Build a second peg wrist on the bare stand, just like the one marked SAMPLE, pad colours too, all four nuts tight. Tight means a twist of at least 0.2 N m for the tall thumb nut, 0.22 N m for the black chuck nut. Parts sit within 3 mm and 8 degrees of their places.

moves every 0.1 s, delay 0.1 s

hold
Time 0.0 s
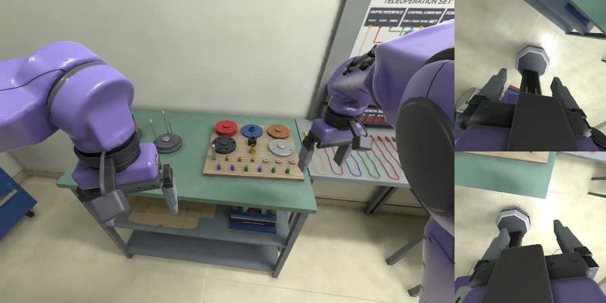C541 R557589341500600500598500520094e530509266 L460574298500600500598500521094e392523249 E488541

Re505498499
Re514494498
Re520492496
hold
hold
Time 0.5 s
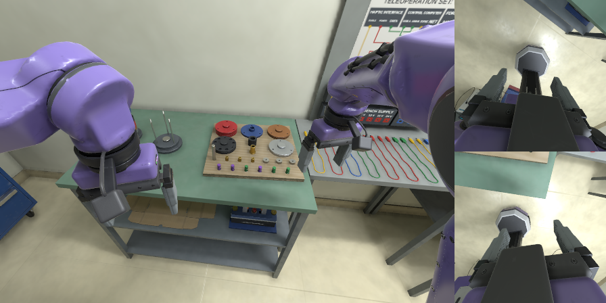C541 R557590341500600500598500520094e534508265 L460575298500600500598500521094e392523249 E488541

hold
hold
B500500502
B500500509
B500500521
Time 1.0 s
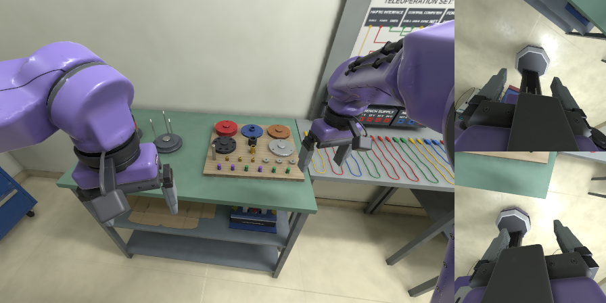C541 R557589341500600500598500520094e536507265 L460574298500600500598500521094e392523249 E488541

B500500536
R498499500 L498500499 B500500550
B500500561
R498499500 B500500570
R499500500 B500500576
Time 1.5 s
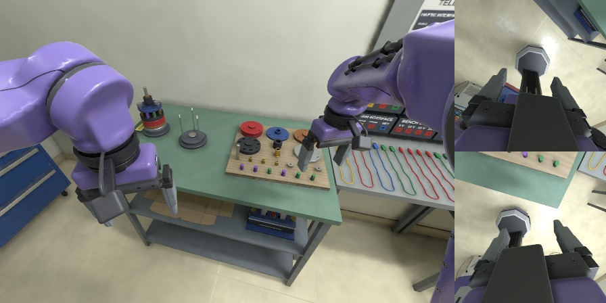C541 R557589341500600500598500520094e537507264 L460575298500600500598500521094e392523251 E488541

B500500580
R499500500 B500500581
B500500580
B500500576
B500500569
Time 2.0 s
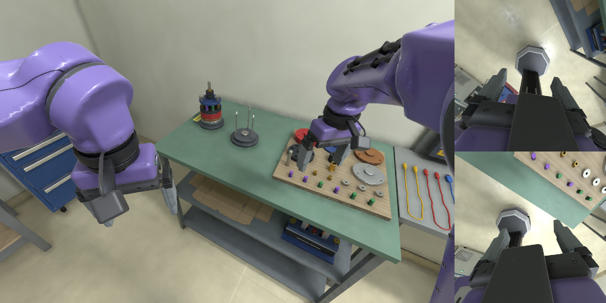C541 R556589341500600500598500520094e535507265 L460574298500600500598500521094e391523249 E488541

B500500560
B500500549
R502500500 B500500536
R502500499 B500500522
B501500508
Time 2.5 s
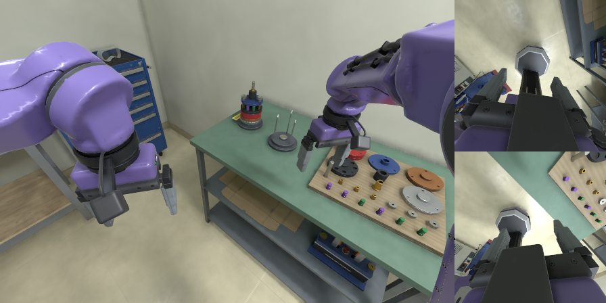C541 R556589342500600500598500520094e535507265 L460575298500600500598500521094e392523249 E488541

R502500499 L502500501 B508500496
B519500485
B532499475
R500503505 B543499467
R501503504 B553498461
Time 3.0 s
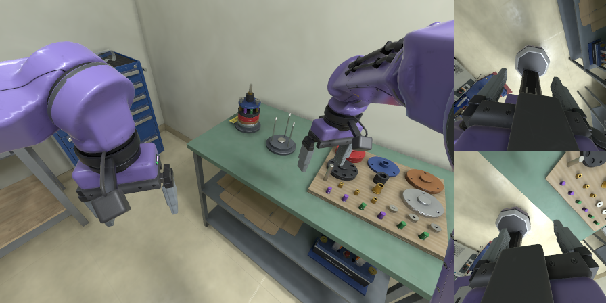C541 R557589342500600500598500520094e535507266 L460574298500600501598500521094e391523251 E488541

B561498456
B567497450
B570497448
L501500501 B571496447
B569497450
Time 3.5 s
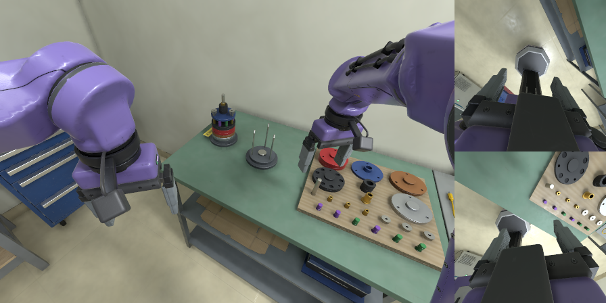C541 R557589341500600500598500520094e536507262 L460575298500600500598500521094e392523244 E488541

B566497453
B559498458
B551498463
B540499471
B529499479
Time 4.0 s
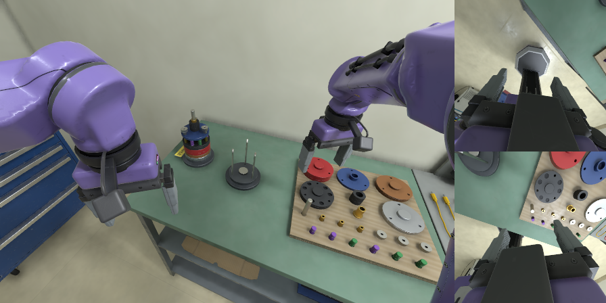C541 R557590341500600500598500520094e536507262 L460575298500600500598500521094e392523245 E488541

R500498497 B516499489
R499498497
hold
L499499497
hold
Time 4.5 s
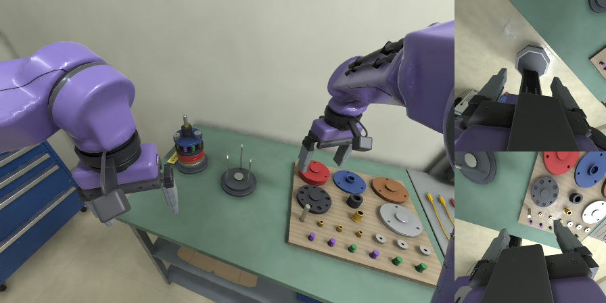C541 R557589341500600500598500520094e536507265 L460574298500600500598500521094e392523250 E488541

hold
hold
hold
hold
hold
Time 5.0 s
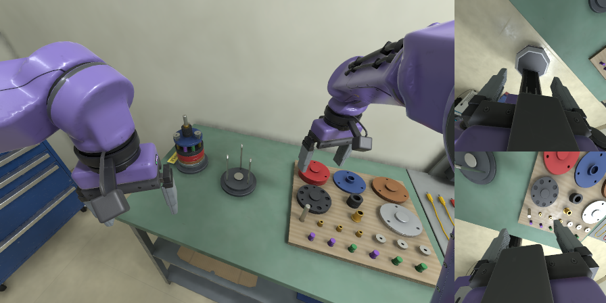C541 R557589341500600500598500520094e535507265 L460574298500600500598500521094e391523249 E488541

hold
hold
E491503
E468511
E439521
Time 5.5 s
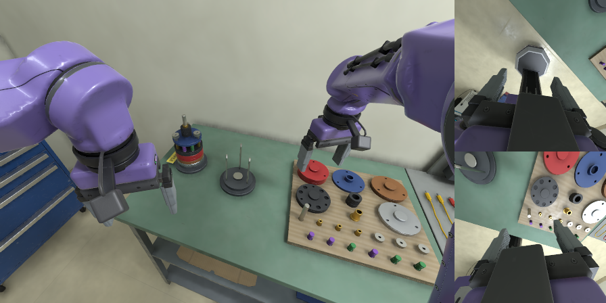C541 R555589342500600500598500522094e535507265 L459574297500600500598500522094e391523248 E487541

E418528
E418528
E441520
hold
hold
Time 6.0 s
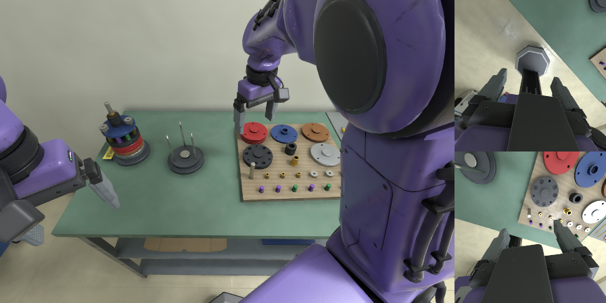C548 R513587357500600500584500554094e520505278 L438572282500600500584500554094e391521212 E467548

hold
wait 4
R499501499499499500500
R497504496497496499500
R493509492494492499500e504500509
R489514487491487498500e507500514
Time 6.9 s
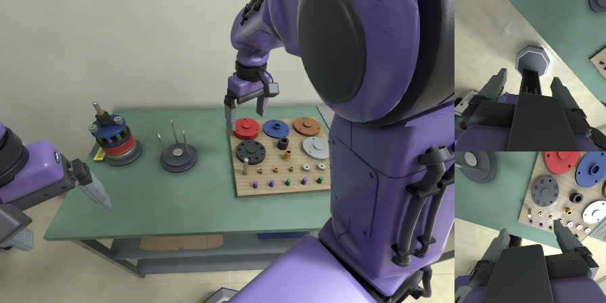C549 R509587358500600499582500557094e519504280 L436572281500600500583500556094e392520210 E466549

R485518482487483498500e511500520
R482520477484477498500e513501526
R480520473481472498500e516503532
R478518470480467499500e519505536
R477514469479464501500e522509540
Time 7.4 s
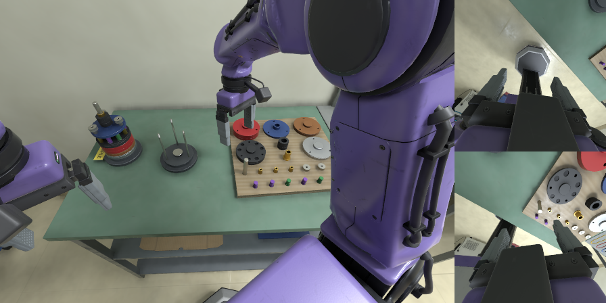C549 R503595349507598480563511577094e523505289 L436572281500600500583500556094e392520210 E466549

R477509471480461503500e526512543
R479504475481461505500e530517546
R483501479483465507500e535522549
R487497484485472508500e539528550
R491494491487477510500e543533548
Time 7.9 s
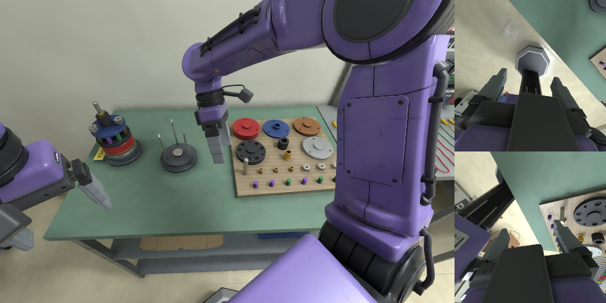C549 R493599337521589460512539592094e535510307 L436572281500600500583500556094e392520210 E466549

R496490501491481512500e545539545
R502488511495485514500e548544540
R509486522499490515500e551548533
R517485532502495515500e552551526
R526485542506500515500e553553518
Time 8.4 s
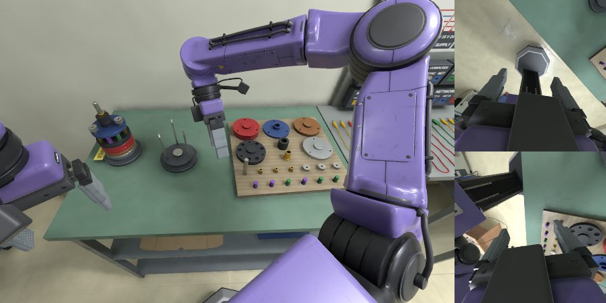C549 R492594338518588455477548585094e555527326 L436572281500600500583500556094e392520210 E466549

R537486549509505514500e554554510
R548488554511511512500e554553501
R560491555512515510500e552550493
R572493554513519507500e550547485
R581496549513522505500e547542479
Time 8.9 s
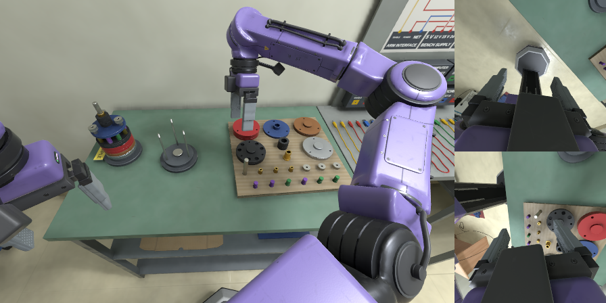C549 R509588359495594467477531592094e579551330 L436572281500600500583500556094e392520209 E466549

R588497543513524502500e543537474
R592499534512525500500e539531471
R592500525511525498500
R589500516509524496500
R583500509507522495500
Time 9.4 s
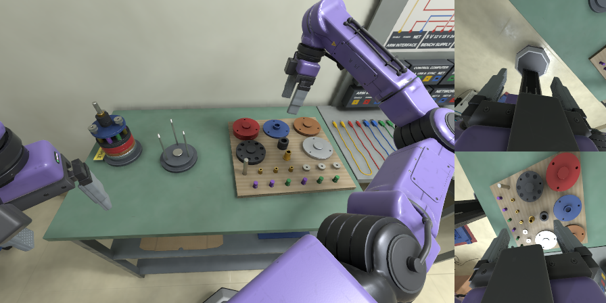C549 R547587378483598490511512599094e598567318 L436572281500600500583500556094e392520209 E466549

R573499503506519495500e519513474 Le500500500
R562499499505516496500
R548499497504513496500
R533499497502509497500
R517499498
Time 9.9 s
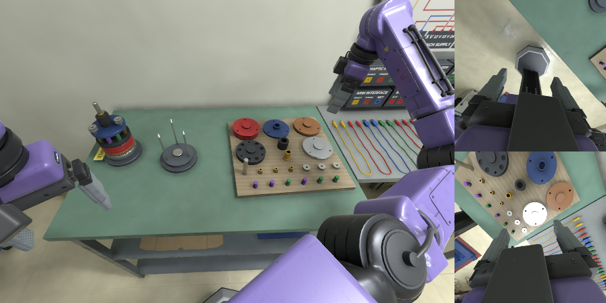C549 R577587380487599503538502593094e606573307 L436572281500600500583500556094e392520210 E466549

R507500499
R500500500500500499500
R499500500
hold
hold
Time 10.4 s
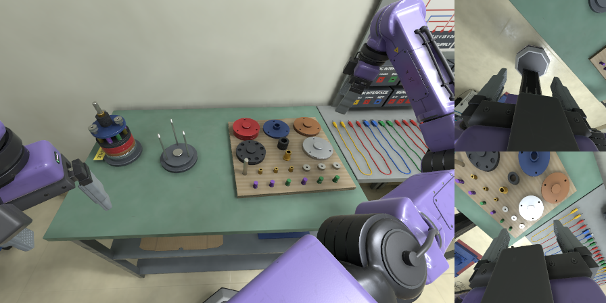C549 R584587379490599505543500590094e607574305 L436572281500600500583500556094e392520210 E466549

R499510500500500500460
R499521500500500500460
R500538499500500500468
R500549499
R500558500
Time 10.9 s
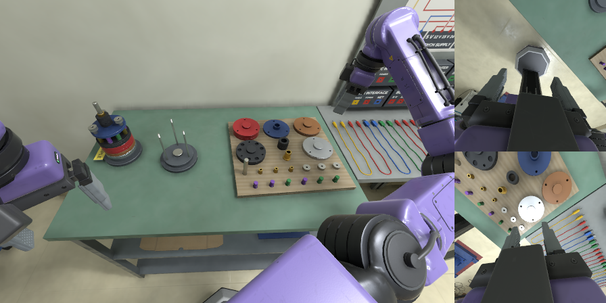C549 R583591379490599505543500590048e608576304 L436572281500600500583500556094e392520210 E466549

R500561500
R500560500
R500556499501500500500
R500544499
R500532499
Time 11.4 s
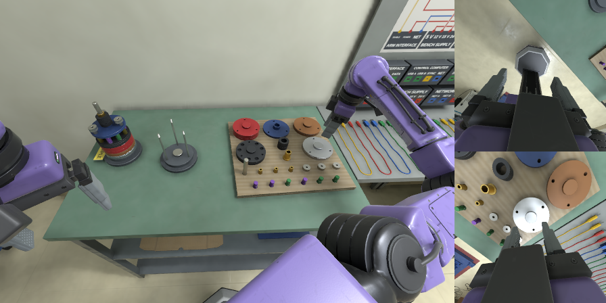C549 R583619379490599504543500590048e610584297 L436572281500600500583500556094e392520210 E466549

R500517500
hold
hold
hold
hold
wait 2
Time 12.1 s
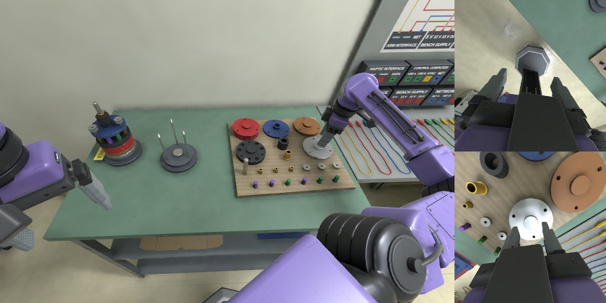C549 R584627379490599505543500590048e610586296 L436572281500600500583500556094e392520210 E466549

R499509500
R498519501
R498525501
R499523501
R500515500
hold
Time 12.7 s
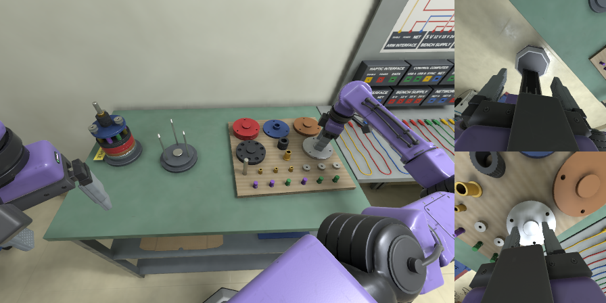C549 R583635379490599505543500590048e610587295 L436572281500600500583500556094e392520210 E466549

hold
hold
R500500500500500500478
hold
hold
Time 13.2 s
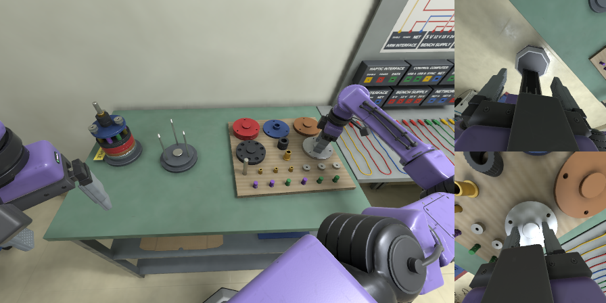C549 R583636379490599505543500590048e610587295 L436572281500600500583500556094e392520210 E466549

hold
R499498500
R497490500
R491479500
R476468499500499500500
R460462498
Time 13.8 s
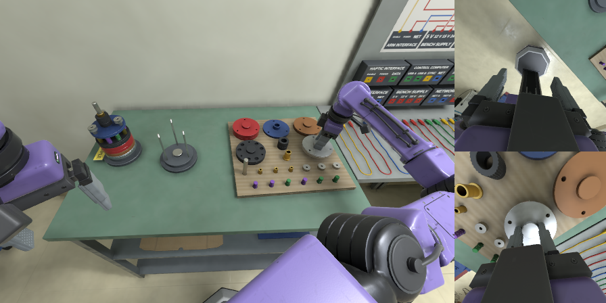C549 R582634379490599505543500590035e610586295 L436572281500600500583500556094e391520209 E466549

R447461497500498500500
R442463497
R440465497500498500500
R439467497
R437468497500498501500
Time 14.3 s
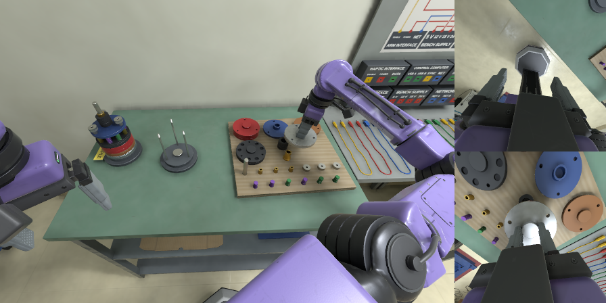C549 R559617378490599505541500591035e608580304 L436572281500600500583500556094e392520209 E466549

R437470497
R436470497500498501500
R437471497
R437472497500498500500
R436473497
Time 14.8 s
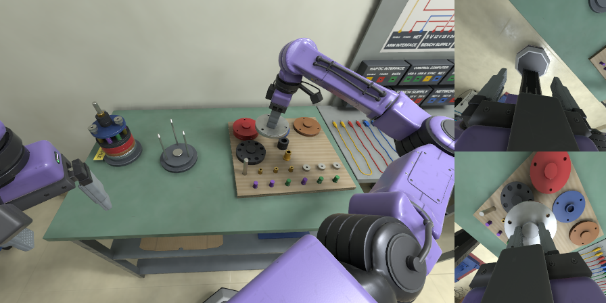C549 R534606377490599504539500592035e598569318 L436572281500600500583500556094e392520209 E466549

R436474497
R435475497501499501500
R435476497501498501500
R435477497
R435478497500498500500e448476518
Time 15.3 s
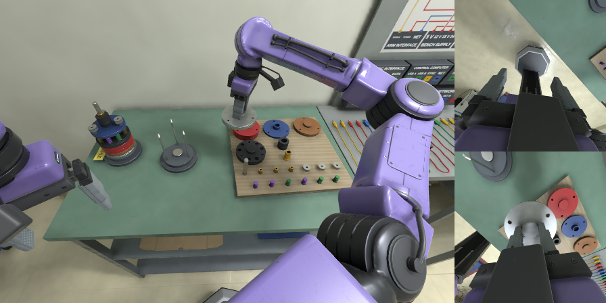C549 R503594376490599504537500593035e581556330 L436572281500600500583500556094e392520209 E466549

R434479497e445479515
R433481496500498501500
R433482497
R433484497501498501500
R434485497e436490500
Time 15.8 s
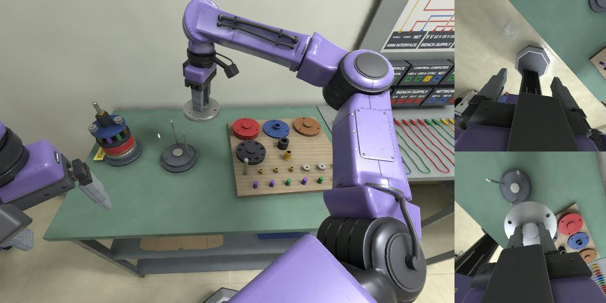C549 R474586374490599503535501594035e557546336 L436572281500600500583500556094e392520209 E466549

R435488497
R439491498501499501500
R451494499
R465496499
R481497500
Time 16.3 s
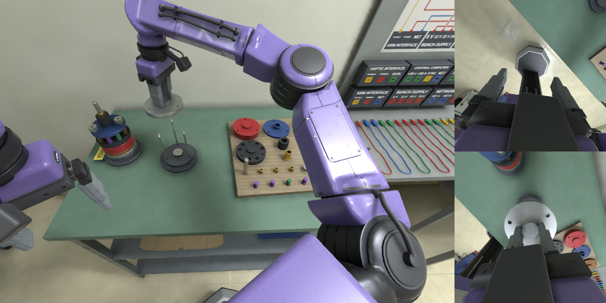C549 R449582373490599503533500594035e529543334 L436572281500600500583500556094e392520209 E466549

hold
hold
hold
hold
hold
hold
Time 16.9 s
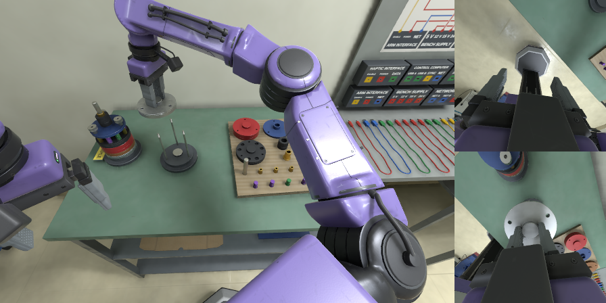C549 R444582373489599504533500594035e523543333 L436572281500600500583500556094e392520209 E466549

hold
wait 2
R505509497
R510520496
R516533495500501500500e527512512
R517539495e528515512
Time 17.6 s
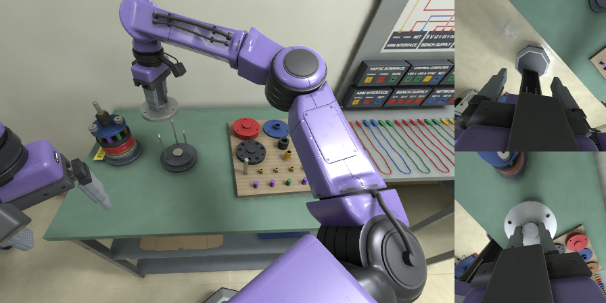C549 R446586373489599504533500594035e526544334 L436572281500600500583500556094e392520210 E466549

R513538495e522516510
R507531497
R502522498500500500500
R500515499
R500508499
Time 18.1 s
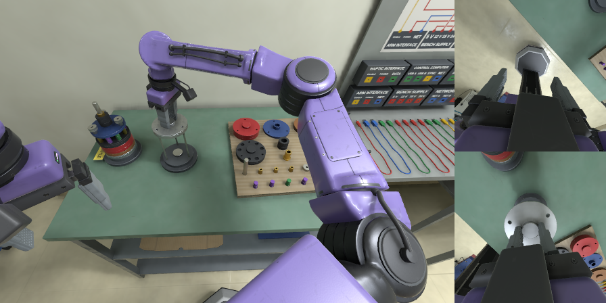C549 R450601371489599504534500594035e534550338 L436572281500600500583500556094e392520209 E466549

hold
hold
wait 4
R501498499
hold
hold
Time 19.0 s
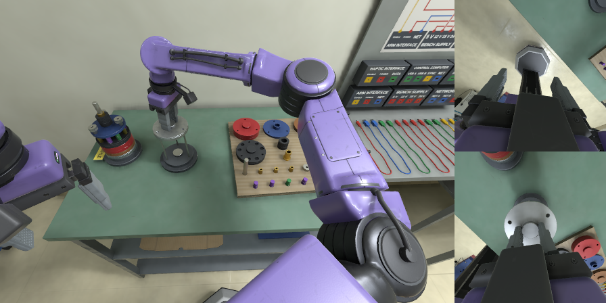C549 R450603371489599504534500594035e535550338 L436572281500600500583500556094e392520209 E466549

R500498499
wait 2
R500508500
R500520500
R500534500
R500542499e502518505
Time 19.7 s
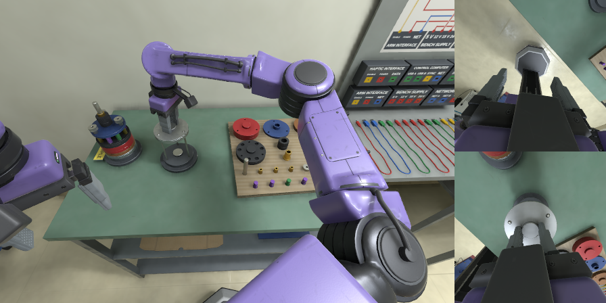C549 R450607371489599504534500594035e535551339 L436572281500600500583500556094e392520210 E466549

R501546499e501522506
R501547499e501523505
R501542500e499520504
R500537499
R500527499
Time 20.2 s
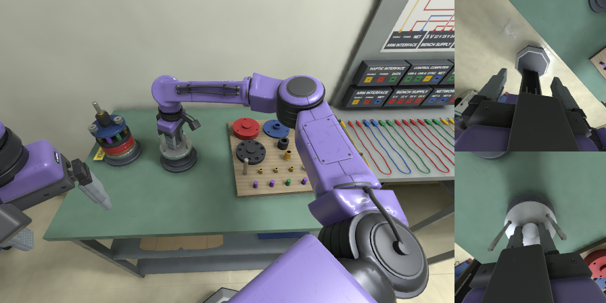C549 R450625371489599504534500594035e535560341 L436572281500600500583500556094e392520209 E466549

R500518499
R501508500
hold
hold
hold
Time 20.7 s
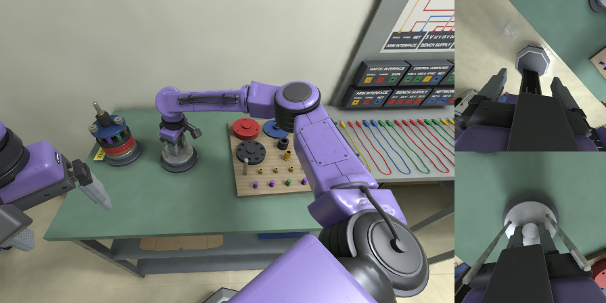C549 R450634371489599504534500594035e534564341 L436572281500600500583500556094e392520210 E466549

R500501499500500500510
R500501499500500500509
hold
R500500500
R500498500
R500489500
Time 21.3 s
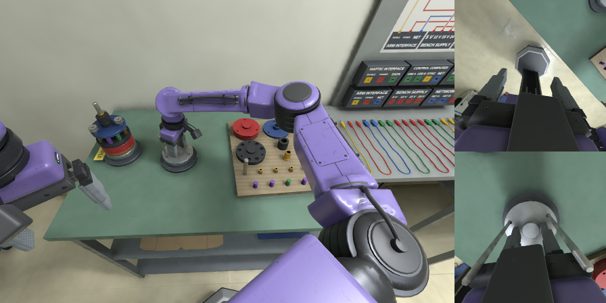C549 R450634371489599504534500594044e534564341 L436572281500600500583500556094e392521210 E466549

R500477500
R500460500e502484498
R500448500e502481497
R500439500e501476495
R503438501e501474494
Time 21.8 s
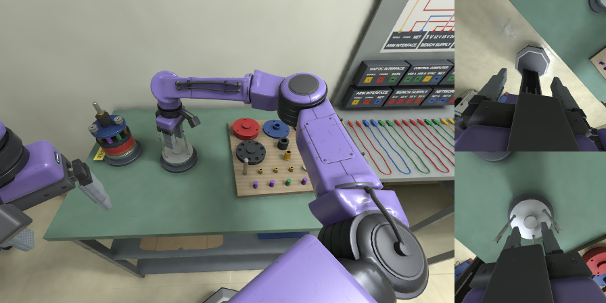C549 R450619371489599504534500594044e535559341 L436572281500600500583500556094e392520210 E466549

R516448505e512479496
R533463510e528486498
R550482515500501499500e542496500
R560495518500502499504e549502500
R563504519e551508498
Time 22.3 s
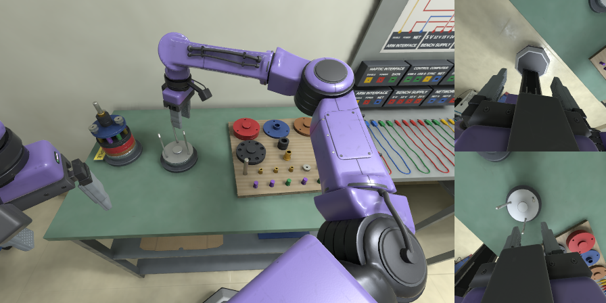C549 R462601375489599505534499594045e543551339 L436572281500600500583500556094e392520210 E466549

R564507519e550510496
R563509519499501500500e549512493
R564510519499502500500e546513491
R564511519e543513489
R564511519500502499500e541516487
